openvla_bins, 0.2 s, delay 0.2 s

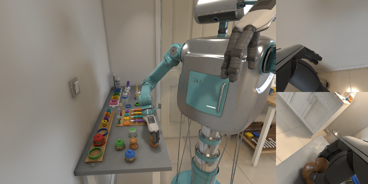R 87 261 780, 6 93 37, 19 35 -92, 21, tips 15 26 124, 24 62 125, 6 63 126. L 224 -50 308, 5 93 37, 82 -25 52, 96, tips 15 12 123, 21 -106 124, 4 -106 125. Base. Camera 570, -5 -93 -37

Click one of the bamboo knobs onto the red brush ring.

125 110 121 128 128 128 13 128 128 128 128 128 128 128 128 128 128 128 128 128 128 128 255 128 128 128 128 128 128 128 128 128 128 128 128
